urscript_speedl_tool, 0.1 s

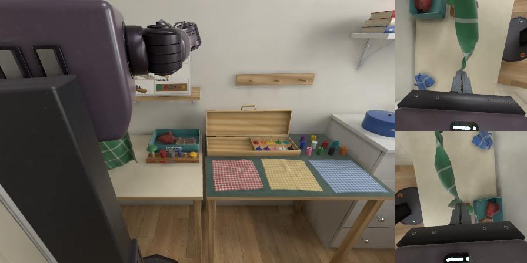R -371 360 783, -26 91 31, 5 -31 95, 2. L -598 422 764, 22 93 29, 2 29 -96, 2. Base. Camera 1482, -1 48 88, 100 2 0

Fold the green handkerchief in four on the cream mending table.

speedl(in_tool([0.014, -0.037, 0.045, 0.00, -0.18, 0.01]), a=5) # right
rq_move(255) # right
speedl(in_tool([-0.045, -0.023, -0.037, 0.07, -0.26, 0.05]), a=5) # left
rq_move(254) # left
set_base([0.000, 0.000, 0.00])
